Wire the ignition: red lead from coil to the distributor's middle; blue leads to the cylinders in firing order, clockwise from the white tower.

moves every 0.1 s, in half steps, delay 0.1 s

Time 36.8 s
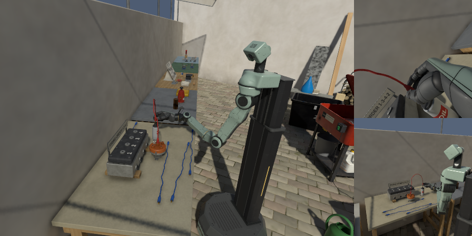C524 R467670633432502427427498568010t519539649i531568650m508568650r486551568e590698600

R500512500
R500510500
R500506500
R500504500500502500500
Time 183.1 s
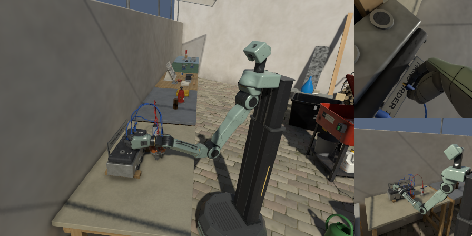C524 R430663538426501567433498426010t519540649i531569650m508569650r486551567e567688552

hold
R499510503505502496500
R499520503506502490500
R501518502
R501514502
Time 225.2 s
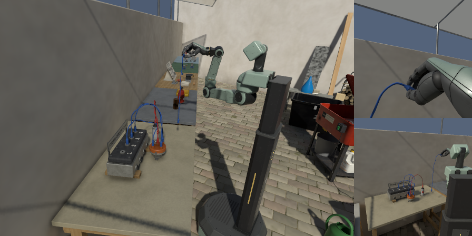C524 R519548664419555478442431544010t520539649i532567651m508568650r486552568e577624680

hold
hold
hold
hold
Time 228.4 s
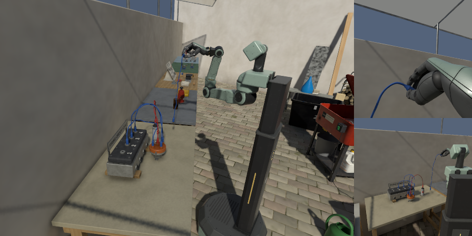C524 R519548664419555478442431544010t520539649i532568651m508569650r486552568e577624680

hold
hold
hold
hold
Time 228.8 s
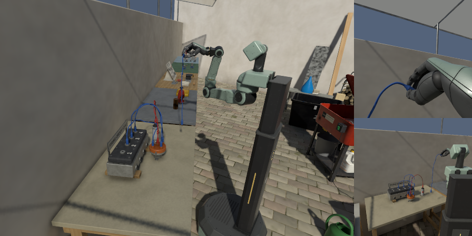C524 R519548664419555478442431544010t520539649i532568651m508569650r486552568e577624680

hold
hold
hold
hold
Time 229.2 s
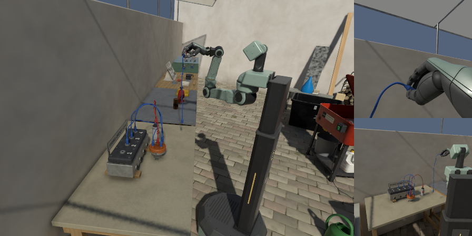C524 R519548664419555478442431544010t520539649i532568651m508569650r486552568e577624680

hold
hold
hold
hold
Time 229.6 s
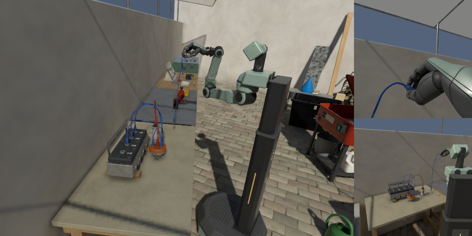C524 R519548664419555478442431544010t520539649i532568651m508569650r486552568e577624680

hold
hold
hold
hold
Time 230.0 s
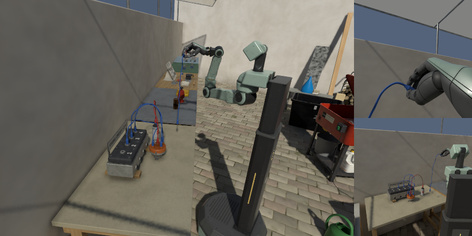C524 R519548664419555478442431544010t520539649i532568651m508569650r486552568e577624680

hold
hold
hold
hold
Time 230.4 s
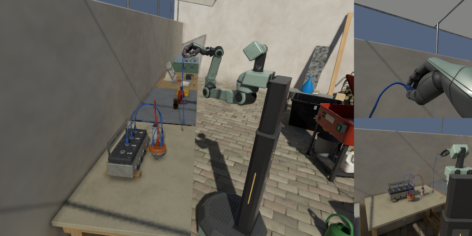C524 R519548664419555478442431544010t520539649i532568651m508569650r486552568e577624680

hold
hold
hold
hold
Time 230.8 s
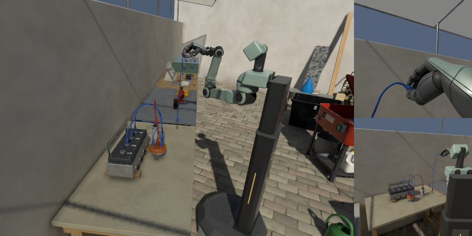C524 R519548664419555478442431544010t520539649i532568651m508569650r486552568e577624680

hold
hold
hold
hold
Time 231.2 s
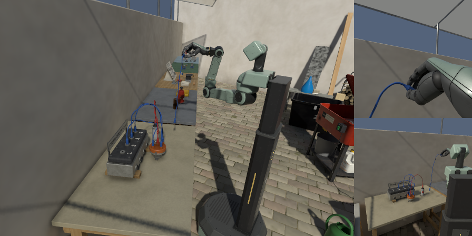C524 R519548664419555478442431544010t520539649i532568651m508569650r486552568e577624680

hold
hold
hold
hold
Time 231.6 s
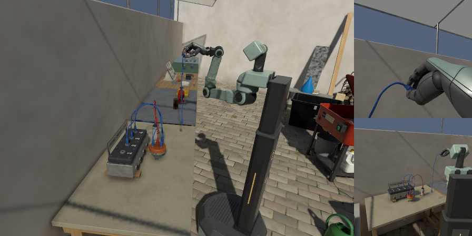C524 R519548664419555478442431544010t520539649i532568651m508569650r486552568e577624680

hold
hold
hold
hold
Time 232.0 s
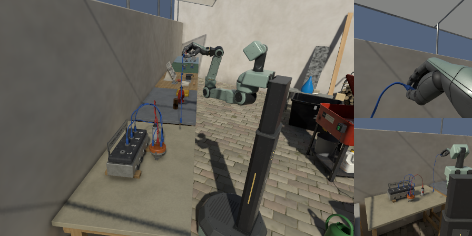C524 R519548664419555478442431544010t520539649i532568651m508569650r486552568e577624680

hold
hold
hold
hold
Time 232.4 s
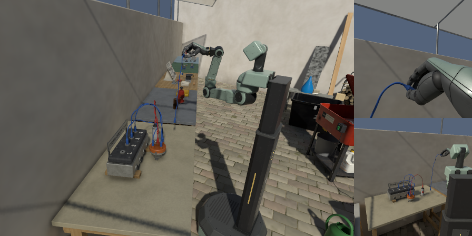C524 R519548664419555478442431544010t520539649i532568651m508569650r486552568e577624680

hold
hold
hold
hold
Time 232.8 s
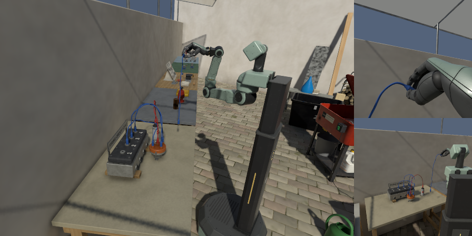C524 R519548664419555478442431544010t520539649i532568651m508569650r486552568e577624680

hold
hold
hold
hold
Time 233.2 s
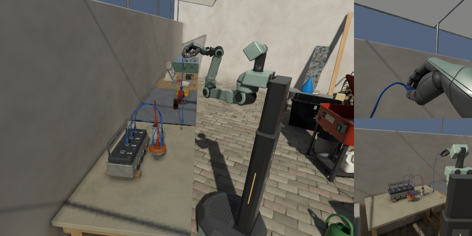C524 R519548664419555478442431544010t520539649i532568651m508569650r486552568e577624680

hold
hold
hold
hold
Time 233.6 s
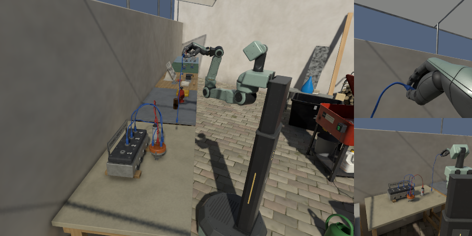C524 R519548664419555478442431544010t520539649i532568651m508569650r486552568e577624680

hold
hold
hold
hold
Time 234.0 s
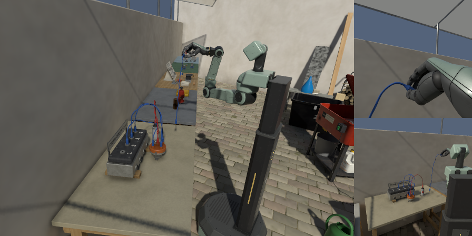C524 R519548664419555478442431544010t520539649i532568651m508569650r486552568e577624680

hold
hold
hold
R497504484499494503500
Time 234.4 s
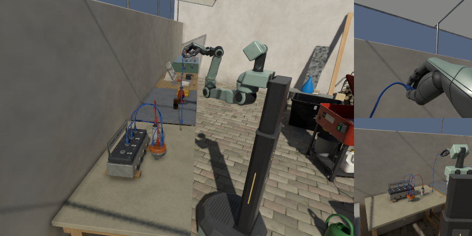C524 R519548664419555478442431544010t520539649i532568651m508569650r486552568e577624680

R491508467499490503500
R489510457499486503500
R486512451500484504500
R486512451498482505500
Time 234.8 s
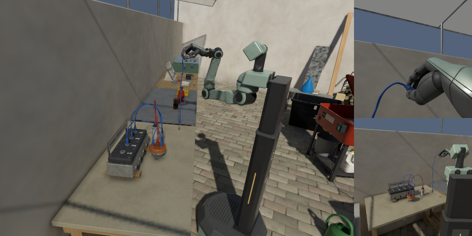C524 R517549656420553472440430539010t520539649i532568651m508569650r486552568e575626678

R486512447498482505500
R483516435498478505500
R477518418497472508500
R472520407497468508500
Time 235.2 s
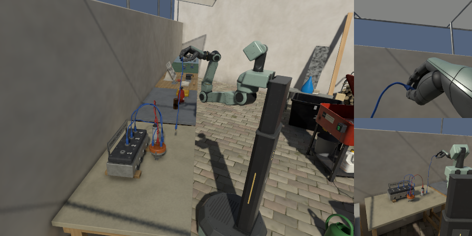C524 R514552642423549459438428530010t520539649i532568651m508569650r486552568e570632673

R472520403497466508500
R473520400497466508500
R473520400497468508500
R472520398497474508500
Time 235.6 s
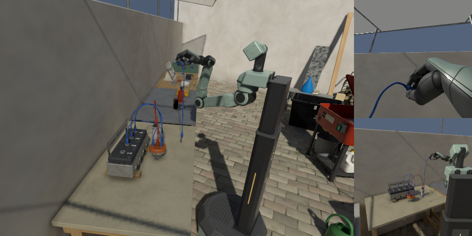C524 R508557617435543438437424514010t520539649i532568651m508569650r486552568e557643658

R471518396494482507500
R473518396494486505500
R475516395495490503500
R475514395495490503500
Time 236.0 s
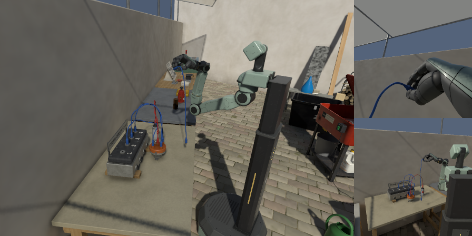C524 R503561597440538430438422510010t520539649i532568651m508569650r486552568e549649644

R476514397494492505500
R476514398493500503500
R478510402494506501500
R481508407493510499500
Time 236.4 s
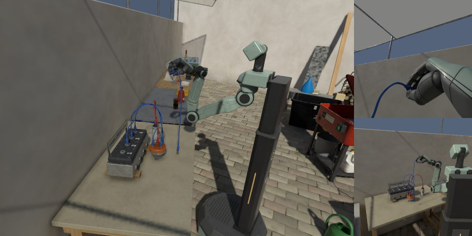C524 R497563574441534426440421512010t520539649i532568651m508569650r486552568e540655621

R482508411493512499500
R483508413493512499500
R481508414493512499500i497489496
R481506414493512499500
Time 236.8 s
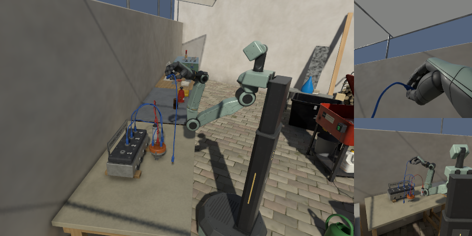C524 R493565552435530430441423522010t520539649i531568651m508569650r486552568e538660588

R483506413493514499500
R482506411493514499500
R481506407493514499500
R478506402493514499500
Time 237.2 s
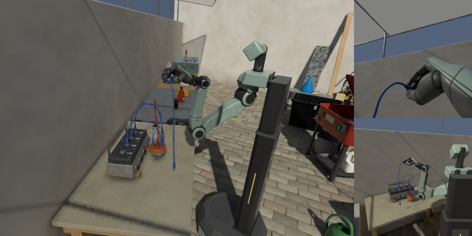C524 R489566535430528434442425531010t520539649i531568651m508568650r486552568e542662568

R476506398493516499500
R477508394493516499500
R478508391491516500500
R476510392491516500500
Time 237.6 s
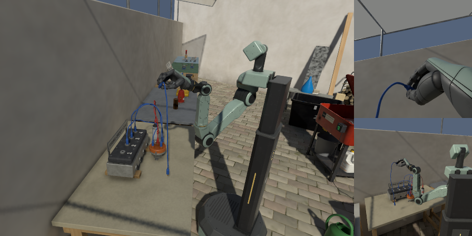C524 R484568512423525441445427541010t520539649i531568651m508568650r486552568e553663547

R477514394491516500500
R479522399491516500500
R483530417490514498500
R489534452491510495500
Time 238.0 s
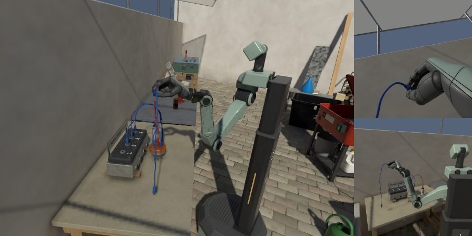C524 R479572489417523449449431551010t520539649i531568651m508568650r486552568e564662532

R491534482492508493500
R496534495493506490500
R497534499492506488500
R499542503492506488500
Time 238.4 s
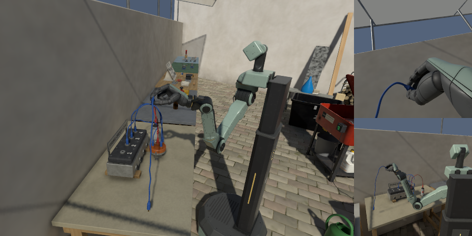C524 R478580485416525453449437558010t520539649i531568651m508568650r486552568e568663529

R503548521492506488500
R509552556493502486500
R514552586494500483500
R517546598494498483500
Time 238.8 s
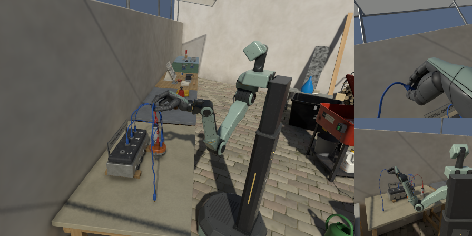C524 R479591493417531453444446563010t520539649i531568651m508568650r486552568e570668532

R519540593492498484500
R517536583495500485500
R515532575496500486500
R512526563497500488500
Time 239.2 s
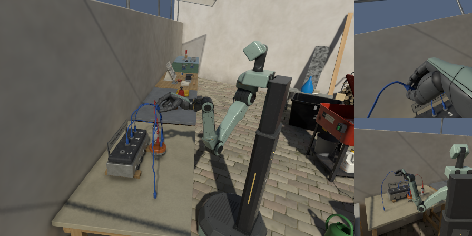C524 R483600512422538451438455565010t520539649i531568651m508568650r486552568e569676542

R509520553498500490500
R509518547496500491500
R507518543497500493500t503516495i498491496m500494497
R506514537498500492500t503514496i499492497m500495498
